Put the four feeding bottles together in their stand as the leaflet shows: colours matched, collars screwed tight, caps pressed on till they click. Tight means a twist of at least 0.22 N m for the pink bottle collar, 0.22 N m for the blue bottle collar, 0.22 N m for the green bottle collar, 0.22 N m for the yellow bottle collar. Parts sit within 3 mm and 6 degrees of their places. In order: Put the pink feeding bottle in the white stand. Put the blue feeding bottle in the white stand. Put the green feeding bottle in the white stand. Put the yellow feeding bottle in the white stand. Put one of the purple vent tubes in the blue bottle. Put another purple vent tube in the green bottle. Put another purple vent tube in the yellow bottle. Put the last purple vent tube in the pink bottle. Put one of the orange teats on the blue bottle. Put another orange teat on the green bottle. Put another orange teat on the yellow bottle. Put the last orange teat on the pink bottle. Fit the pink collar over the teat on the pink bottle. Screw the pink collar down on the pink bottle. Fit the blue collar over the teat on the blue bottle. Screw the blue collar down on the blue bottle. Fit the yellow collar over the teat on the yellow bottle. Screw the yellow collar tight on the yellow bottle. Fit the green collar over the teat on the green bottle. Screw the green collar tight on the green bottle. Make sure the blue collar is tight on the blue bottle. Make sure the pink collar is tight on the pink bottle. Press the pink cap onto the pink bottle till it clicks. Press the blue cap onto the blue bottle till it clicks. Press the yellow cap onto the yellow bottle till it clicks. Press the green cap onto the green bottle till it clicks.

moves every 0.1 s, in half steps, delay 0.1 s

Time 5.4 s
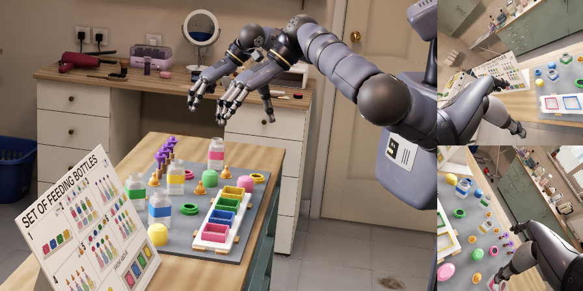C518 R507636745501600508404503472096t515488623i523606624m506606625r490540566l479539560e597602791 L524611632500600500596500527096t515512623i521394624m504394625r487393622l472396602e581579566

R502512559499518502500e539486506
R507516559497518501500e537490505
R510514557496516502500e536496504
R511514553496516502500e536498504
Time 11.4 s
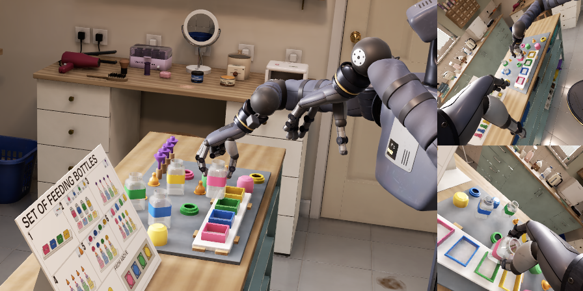C518 R512665682500600500401500514043t515517624i524575625m506575625r490543556l478542551e549631758 L562611597499600500561500420096t515512623i521394624m504394625r487393622l472396602e620604525

R501502396500504500500 L540500464501536498500
R500502395500504500500e451496396 L536498466500534500500
R500504397500504500500e455464401 L529500474498526499500
R501502403e462446408 L521500483498518499500
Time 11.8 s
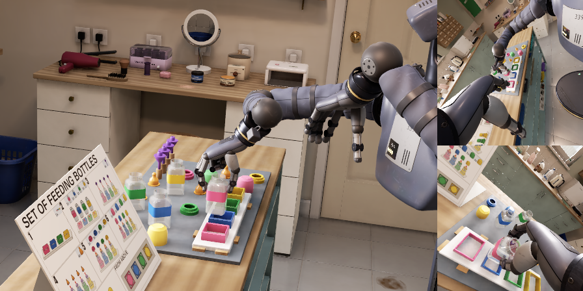C518 R512666659501600500401501517043t515517624i524575625m506575625r490543556l478542551e538630735 L570611590500600500540500408096t515512623i521394624m504394625r487393622l472396602e626607523

R501500422499502502500e476458424 L511500490500510500500
R498498444499502502500e487478444
R499500473
hold
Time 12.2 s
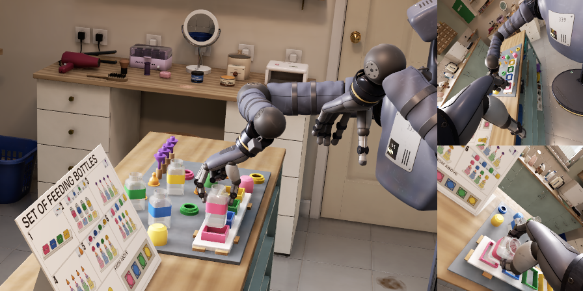C518 R512666646500600501402500519043t515517624i524575625m506575625r490543556l478542551e534624722 L572611588499600500535500406096t515512623i521394624m504394625r487393622l472396602e627607523

R501500503
hold
R500502500
R503516499
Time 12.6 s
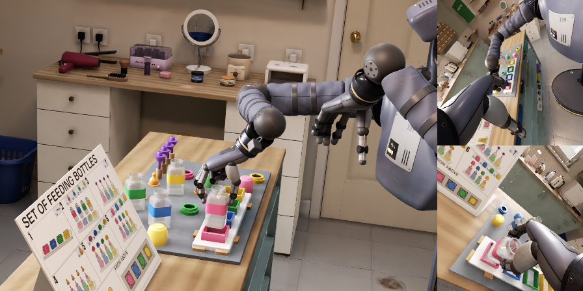C518 R512666646500600500402500519043t515517624i524575625m506575625r490543556l478542551e534624722 L572611589500600500535500407096t515512623i521394624m504394625r487393622l472396602e627607523

R504530501
R502536501500498500500
R499532502
R502520501 L502500501
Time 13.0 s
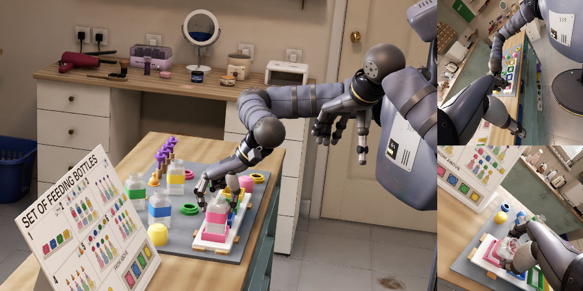C518 R512673646500600500402500518043t515517624i524575625m506575625r490543556l478542551e535628723 L572611589500600500536500407096t515512623i521394624m504394625r487393622l472396602e627607523

hold
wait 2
Rt501517497i499492499m500492498
R500500500500498500500t500506500i500497500m500497500
R500498500t500499500i500501500m500501500
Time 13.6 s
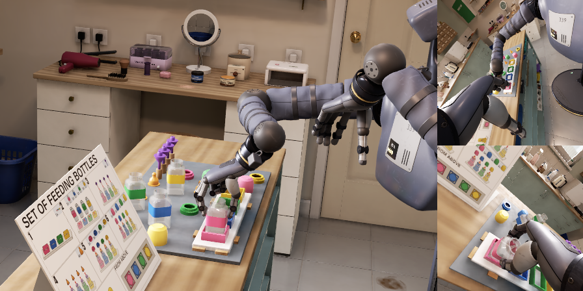C518 R513674646500600500402500518043t515517624i524575625m507575625r490543556l478542551e535629723 L572611589500600500536500407096t515512623i521394624m504394625r487393622l472396602e627607523

R500494500
R500478500t500499500i500502500m500501500
R499458502500502500500t500498500i500503500m500502500
R493442503500500500500t500493500i500507500m500508500r500499502l500499501e495466504
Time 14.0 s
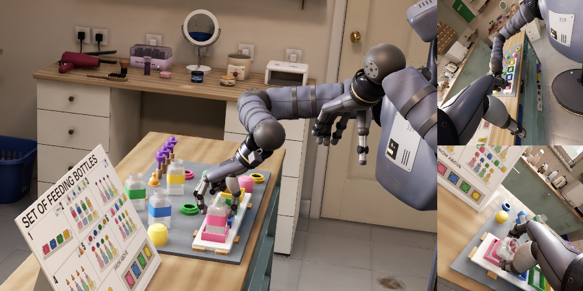C518 R512671646500600500401500517048t515514624i524577625m507577625r490543556l478542551e534627723 L572611589500600500536500407096t515512623i521394624m504394625r487393622l472396602e627607523

R487440506500494500500i500507500m500508500r500498504l501498503
R467458517500484500500i500505500r500497505l501497504
R446482527500474500500r500499506l500499505
R435498534500470500500
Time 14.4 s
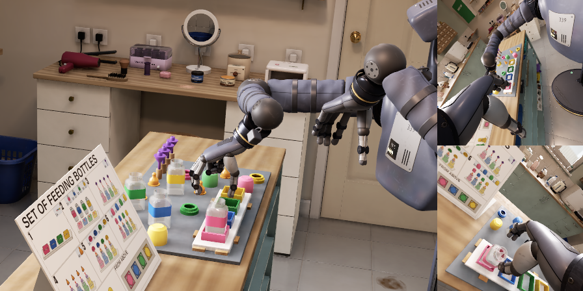C518 R507660649500600500400500509061t515508624i524584625m507585625r490540560l479539555e535621729 L572611589499600500536500407096t515512623i521394624m504394625r487393622l472396602e627607523

R431506536500468500500r500500504l500500503
R429512535500466500500
R430512533500466500500r500500502
R432512534498466499500r500500501l501500501
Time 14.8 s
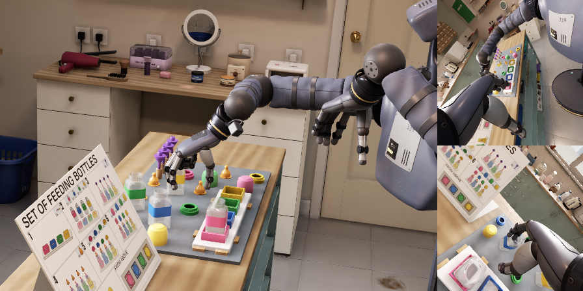C518 R492662656500600501401500484062t515508624i524585625m507585625r490540565l478539559e538622739 L572611589500600500536500407096t515512623i521394624m504394625r487393622l472396602e627607523

R435512534497468501500e512500532
R446510527499476502500
R462506518500484500500
R481502507500490500500
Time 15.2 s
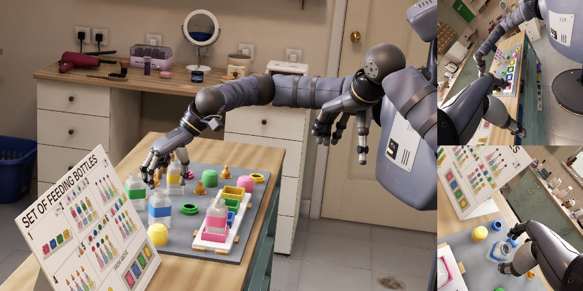C518 R479664663500600500407501464062t515508624i524585625m507585625r490540566l479539559e539622743 L572611589500600500536500407096t515512623i521394624m504394625r487393622l472396602e627607523

R494500501
hold
hold
R502516501
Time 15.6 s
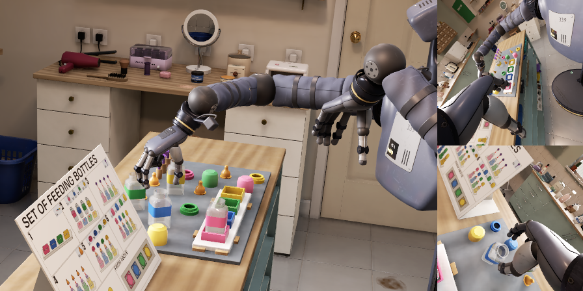C518 R477664663500600500408500461062t515508624i524585625m507585625r490540566l479539559e539622743 L572611589500600500536500407096t515512623i521394624m504394625r487393622l472396602e627607523

R502532501t500504500i500496500m500496500
R502544501t500505500i500495500m500495500
R500550500t500505500i500495500m500495500
R500546500t500504500i500495500m500495500
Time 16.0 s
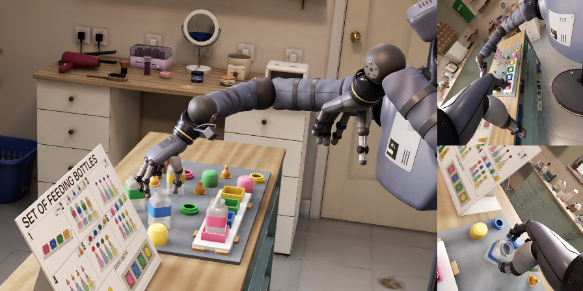C518 R478673663501600500408501461053t515512624i524580625m507580625r490540566l479539559e540626744 L572611589500600500536500407096t515512623i521394624m504394625r487393622l472396602e627607523

R500534500t500504500i500495500m500495500
R502518501t500504500i500495500m500495500
Rt500504500i500495500m500495500
Ri500498500m500498500
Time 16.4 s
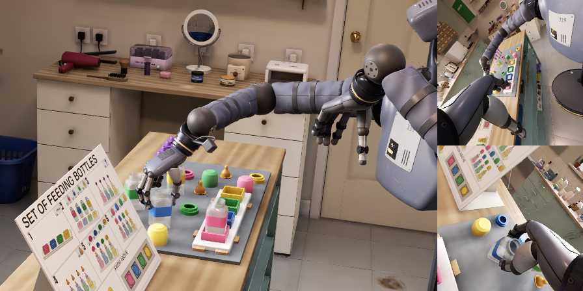C518 R478677663500600500408500461046t515515625i524575626m507575626r490540566l479539559e540628743 L572611589500600500536500407096t515512623i521394624m504394625r487393622l472396602e627607523

Rt500512498i499495499m500495498r500500498l500500498
R500500500t501521496i499491498m499492497r500500497
Rt502522496i499490498m499490497r500500497l501500497
R500496500t502522496i499488498m499488497r500500497
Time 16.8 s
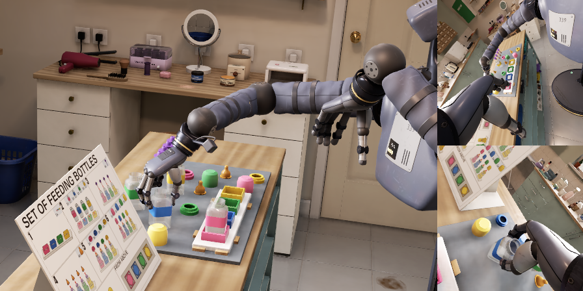C518 R478678664500600500408500461043t515517624i524575625m506575625r490540563l479539557e540628743 L572611589500600500536500407096t515512623i521394624m504394625r487393622l472396602e627607523

R504476501r500500497l501501498
R513454502499506502500m500489497r500500497l500500498
R538446504499518502500t501523495r500500497l500500498e501472513
R568452506500530500500
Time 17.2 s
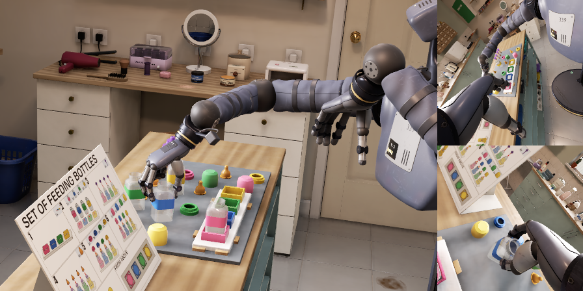C518 R482670664500600500406500467043t515517624i524574625m506574625r490540560l479539554e541625745 L572611589500600500536500407096t515512623i521394624m504394625r487393622l472396602e627607523

R590468509500540500500r500501497l500501498
R602488509500544500500
R605500511501546498500
R602504509501546498500t502523495r499501499l500501499e492504483
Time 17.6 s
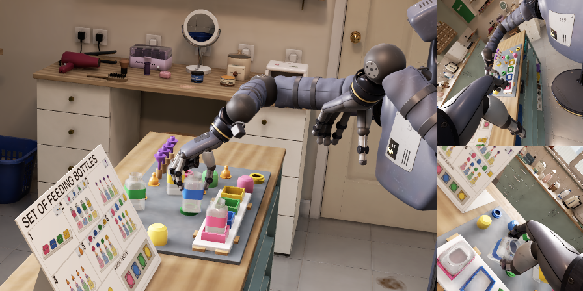C518 R503665666499600499400499498043t515517624i524574625m506574625r490541557l479540552e541624747 L572611589500600500536500407096t515512623i521394624m504394625r487393622l472396602e627607523

R584504507501538498500e490500479
R559502505501526498500
R531502504501514498500r500501499l500501499
R511502502
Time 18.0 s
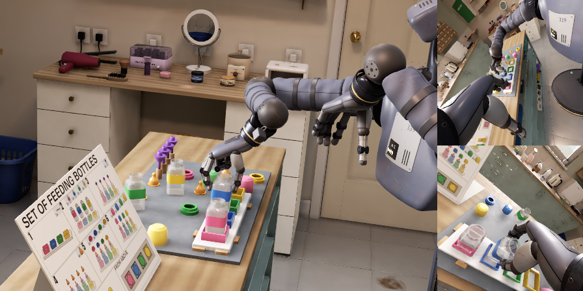C518 R516666667499600499402499519043t515517624i524574625m506574625r490542556l478542551e540625744 L572611589500600500536500407096t515512623i521394624m504394625r487393622l472396602e627607523

hold
R501500498501500498500
hold
R500502500
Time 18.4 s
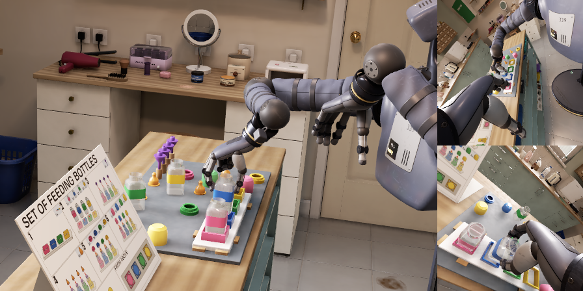C518 R516666667500600500402500519043t515517624i524574625m506574625r490542556l478542551e540625743 L572611589500600500536500407096t515512623i521394624m504394625r487393622l472396602e627607523

R500516500
R502530501
R503536499
R502532501
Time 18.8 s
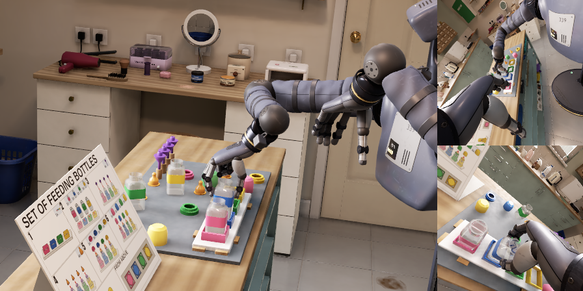C518 R517672667500600500402500519043t515517624i524574625m506574625r490542556l478542551e540628743 L572611589500600500536500407096t515512623i521394624m504394625r487393622l472396602e627607523

R502520501
R500506500
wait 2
R500500500500498500500t501512498i499494499m500494499
Rt500499500i500499500m500499500
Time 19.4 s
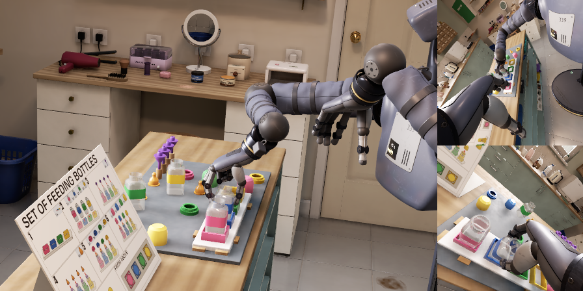C518 R517674667500600500402500519043t515517624i524574625m506574625r490542556l478542551e541629744 L572611589500600500536500407096t515512623i521394624m504394625r487393622l472396602e627607523

Rt500499500i500502500m500501500
R500496500i500501500
R500478500t500499500i500502500m500502500
R500456500t500498500i500503500m500503500
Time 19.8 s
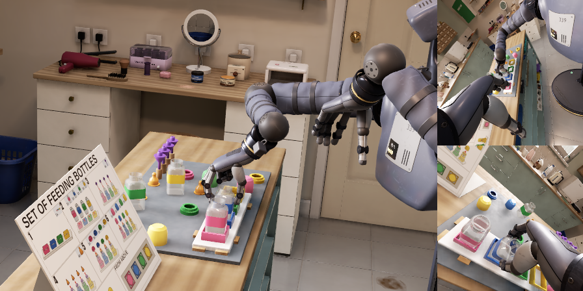C518 R517673667500600500402500519047t515514624i524576626m506576625r490542556l478542551e540628744 L572611589500600500536500407096t515512623i521394624m504394625r487393622l472396602e627607523

R494440501t500491500i500509500m500509500r500498503l500499501
R484438506501498498500t500494500r500498506l501498505
R456456516501488498500t500497500r500499505l500498504e507468526
R429480528500480500500r500500503l501499506
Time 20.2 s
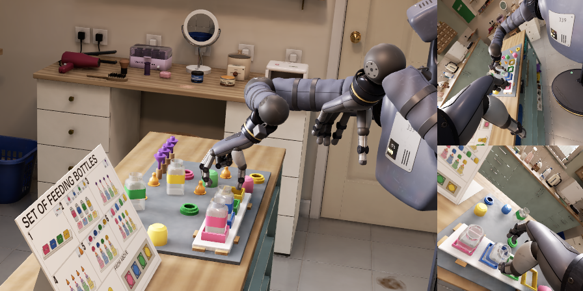C518 R514661668500600500401500516062t515508624i524584626m506584625r490540560l478540554e540622746 L572611589500600500536500407096t515512623i521394624m504394625r487393622l472396602e627607523

R415496535500476500500r500500502
R407506537500474500500r500500502l501499503
R405510536499472502500r500500502
R405510536499472502500r500500502l500500501
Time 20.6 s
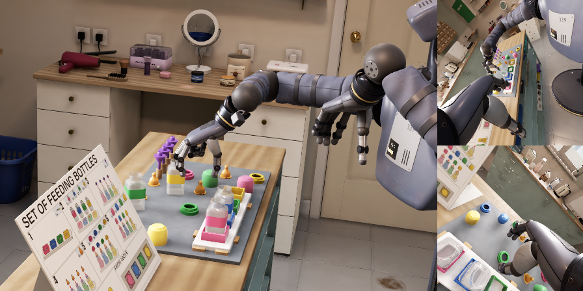C518 R495660675501600501400501498062t515508624i524585626m506585625r490540563l479539559e544621753 L572611589500600500536500407096t515512623i521394624m504394625r487393622l472396602e627607523

R407510537499474502500r500500502
R405510539499474502500r500500502e502498504
R407510537499474502500e496494495
R409510533499474502500e491502485
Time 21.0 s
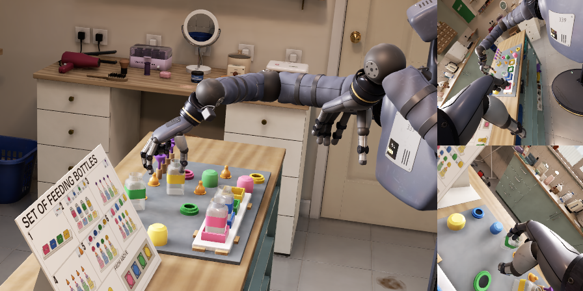C518 R474662684501600500403501478062t515508624i524585626m506585625r490540566l479539559e545621754 L572611589499600500536500407096t515512623i521394624m504394625r487393622l472396602e627607523

R428510527500478500500
R449506519499486502500
R475504510499492502500
R492502505
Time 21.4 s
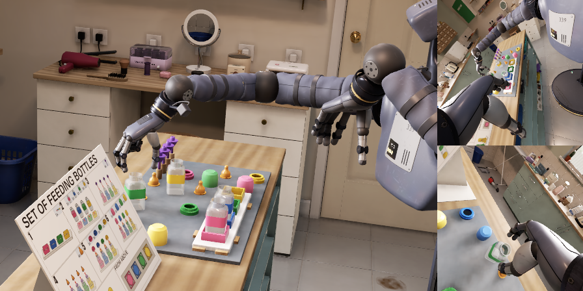C518 R460664689501600500407501464062t515508624i524585626m506585625r490540566l479539559e543622750 L572611589500600500536500407096t515512623i521394624m504394625r487393622l472396602e627607523

hold
hold
R500516500
R500532500t500504500i500496500m500496500
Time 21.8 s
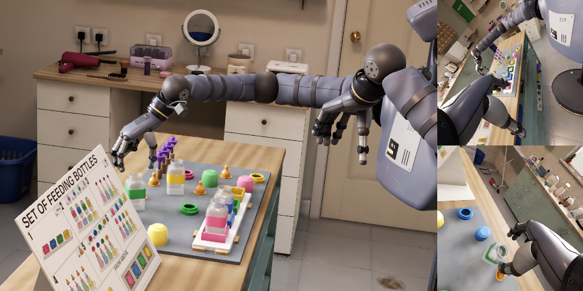C518 R460664689500600500407500463062t515508624i524585626m506585625r490540566l479539559e543622750 L572611589500600500536500407096t515512623i521394624m504394625r487393622l472396602e627607523

R502544501t500505500i500495500m500495500
R502550501t500505500m500495500
R500546500t500504500i500495500m500495500
R500534500t500504500i500495500m500495500
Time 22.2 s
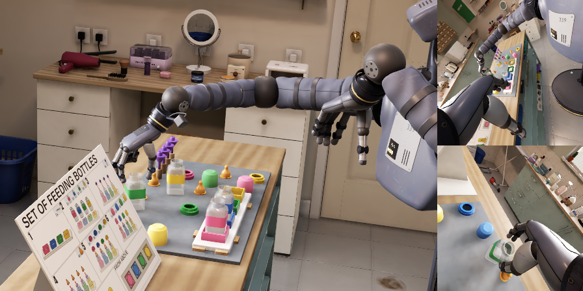C518 R460674689501600500407500464052t515513624i524580626m506580626r490540566l479539559e543627750 L572611589500600500536500407096t515512623i521394624m504394625r487393622l472396602e627607523

R500516500t500504500i500495500m500495500
R500504500502500501500t500504500i500495500m500495500
R501500498i500498500m500498500
Rt501512498i499495499m500495498r500500498l500500498
